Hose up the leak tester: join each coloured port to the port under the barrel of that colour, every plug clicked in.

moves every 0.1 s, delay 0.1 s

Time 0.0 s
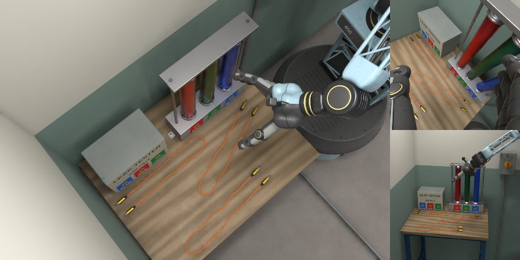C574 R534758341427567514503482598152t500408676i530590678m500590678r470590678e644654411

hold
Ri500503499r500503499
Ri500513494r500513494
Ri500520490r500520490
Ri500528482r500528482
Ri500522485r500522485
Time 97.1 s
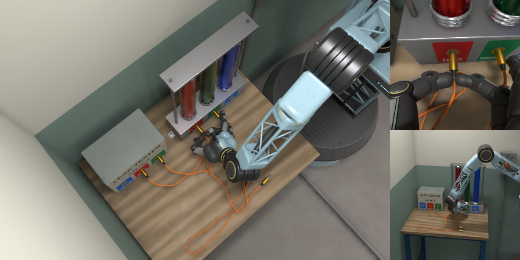C574 R508852351460569560583500556000t500486657i530597676m500509660r470596676e580706351

R494500509t500521487m500469476
R494499510t500522485m500466473
R493499511
R491500513i500499500
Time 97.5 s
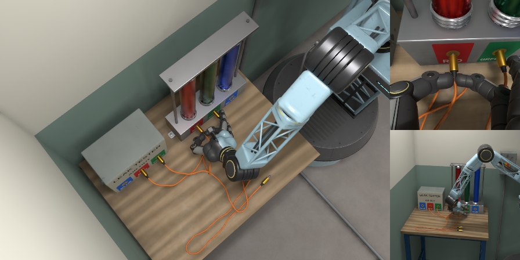C574 R507852352459570559582500557000t500487656i530597676m500509658r470596676e580706352

R491500514t500521487m500467475r500499500
R491500514i500499500
R490499514i500498501
R489499516
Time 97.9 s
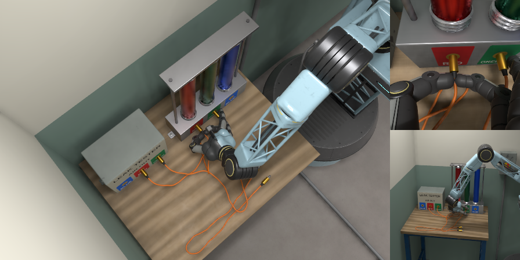C574 R506852353459569559582500557000t500487655i530597675m500509657r470595676e579706352

R488498518
R487498520
R500499502500500500500 B500500500
R501498502500501500500
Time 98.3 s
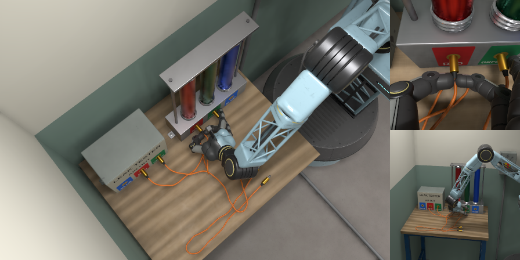C574 R506852353459569559582500557000t500487655i530597675m500509657r470595676e580706351

R499499503
hold
R498499504499500500500
hold
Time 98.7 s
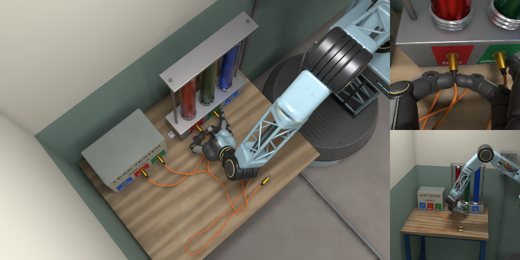C574 R507852352459569560582500557000t500487656i530596676m500508658r470595676e579706352

hold
R500499502
R501499500
R501499499500501500500
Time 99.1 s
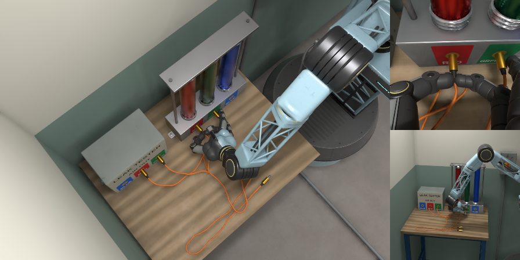C574 R507852352459569559582500557000t500487656i530596676m500508658r470595676e580706352

Ri500499500
hold
R501499499t500519488i500497501m500471479r500498501
Rt500516491i500495502m500475483r500495502
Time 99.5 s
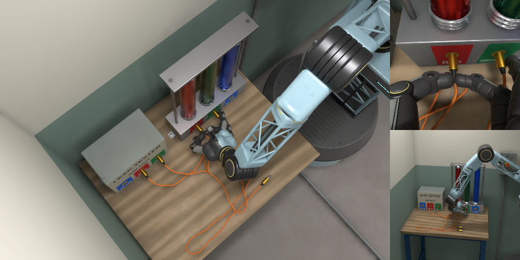C574 R507852352460569560583500556000t500487656i530595676m500507658r470595676e579706352

Rt500513493m500480488
Rt500510495i500498501m500485491r500499500
Rt500508496i500503498m500488493r500506498
Rt500507496i500506497m500489494r500509496
Rt500503498i500512494m500496497r500513493
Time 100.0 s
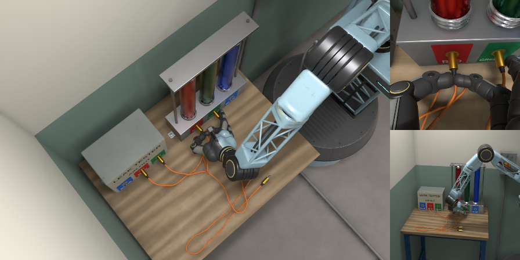C574 R507852352460569560583500556000t500487657i530595676m500506658r470595676e580706352

R500499500t500495500i500517491m500507500r500519489
Rt500491501i500523485m500513501r500521487
R500499500t500491501m500513501r500519487
Rt500492501i500513490r500512491
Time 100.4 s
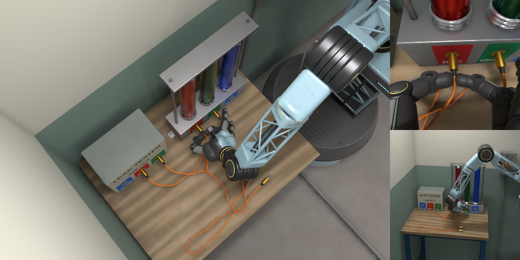C574 R507851352460569560583500556009t500482657i530616664m500514659r470616664e580706352

Rt500497500m500504501
hold
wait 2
R500499500
hold
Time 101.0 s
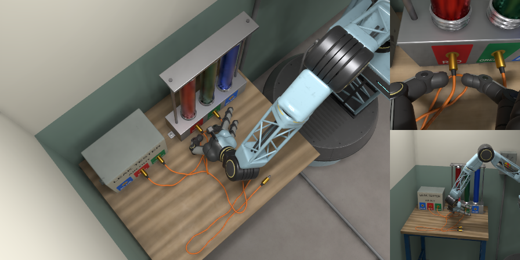C574 R507851352460569560583500556020t500478658i530625657m500521660r470623658e580705352

R500498500500501500500
R502495497500504500500
R505491494500507500500
R508487491500511500500
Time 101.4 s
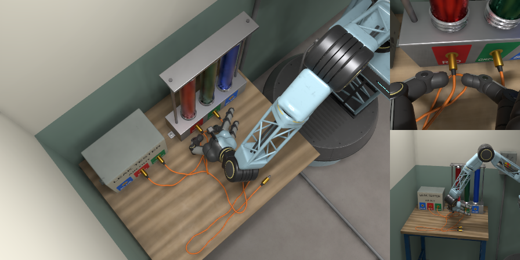C574 R508849350463569562586500552019t500478658i530625657m500521660r470623658e580705352

R510484488501514499500
R514483485502516499500
R516483483503517499500
R517485482503518499500
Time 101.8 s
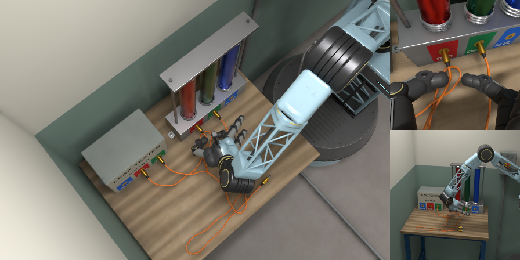C574 R515841344480568571596498528019t500478658i530625657m500520660r470623658e579707351

R518487482503518499500
R519490482504518498500
R520492482504518498500
R520495481503518498500
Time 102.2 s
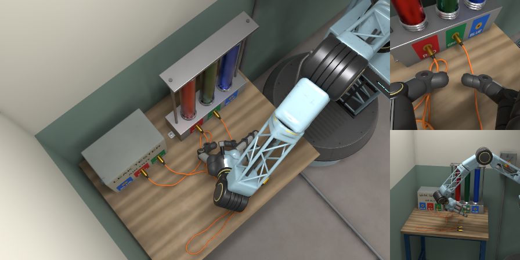C574 R523837337499565576600496506019t500478658i530625657m500520660r470623658e578712348

R522497480502518497500e485519501
R524500478501518497500e480519506
R525504478499518497500e476520511
R528509476497518497500e472520517
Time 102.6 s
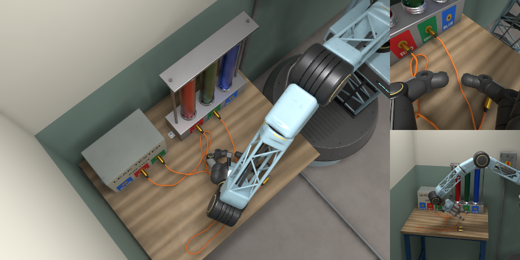C574 R534837327520564574598492480019t500478658i530625657m500520660r470623658e571720349

R530515475496518498500e469522521
R529520475494518498500e468524523
R527524476494517499500e468527526
R520525482495514499500e470529525
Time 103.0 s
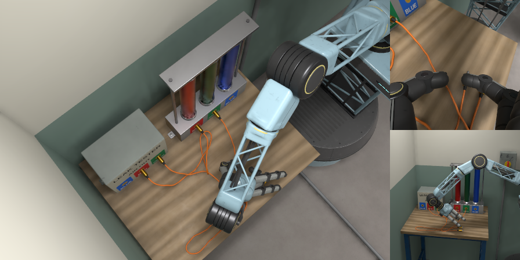C574 R547845316538568562590488457019t500478658i530625657m500520660r470623658e559729358

R513524489495512499500e474526522
R507520494497509499500e481521518
R504514498498506499500e487516512
R501508499e494508507
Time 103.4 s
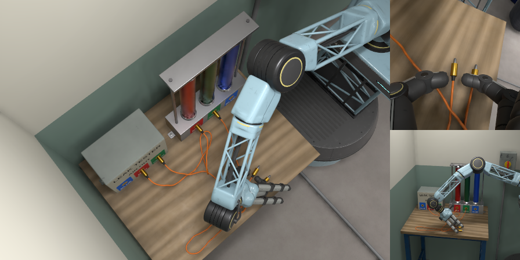C574 R551853313547570554583486447019t500478658i530625657m500520660r470623658e551739364

Re498502503
hold
hold
R500500501500499500500
R501501501500497501500
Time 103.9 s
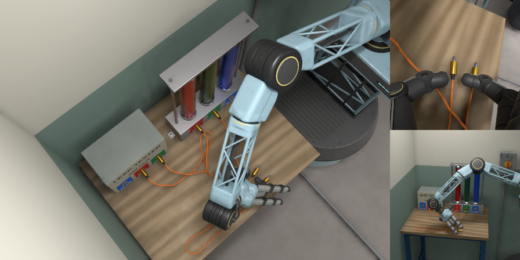C574 R551854313547570553583485446019t500478658i530625657m500520660r470623658e550739365

R503501502500494501500
R503501503500493501500
R503502503500493500500
R503502503500493500500
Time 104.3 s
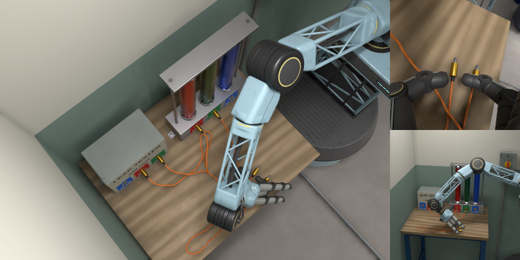C574 R552854314541571558588486454019t500478658i530625657m500520660r470623658e551738363

R504503502500493501500
R503503502500493501500
R503503502501493501500
R502504503500494501500
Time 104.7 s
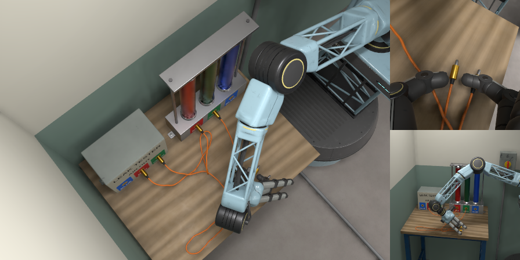C574 R553856315535571561592487463019t500478658i530625657m500520660r470623658e553737361

R502504502500495500500
R501504502500496500500
R501505501
R501505500500498501500
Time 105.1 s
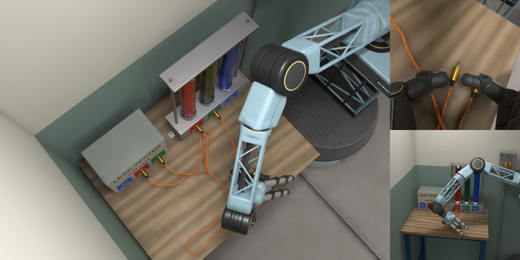C574 R553858316530571564594487469019t500478658i530625657m500520660r470623658e554738360

R500505500
R501504500
R500503501
R500502500
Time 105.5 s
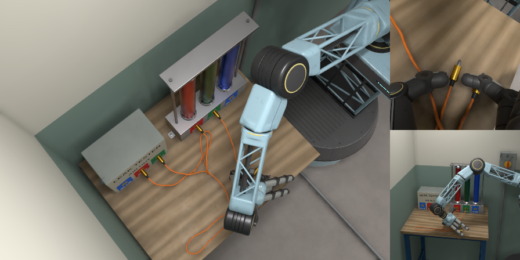C574 R553859316529571564595488470019t500478658i530625657m500520660r470623658e554738360

R500502500
R500502500
R500503500
R500500500
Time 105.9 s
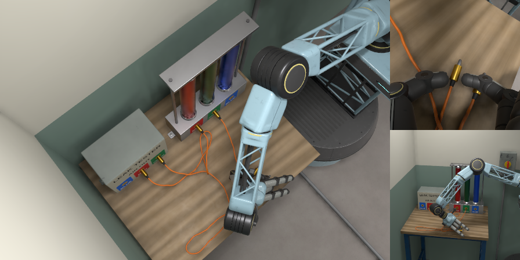C574 R553860316529571564595488470019t500478658i530625657m500520660r470623658e554739359

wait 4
Rt500500501
Rt500503501m500499500
R500501500t500506500m500495500
R501502501500500499500
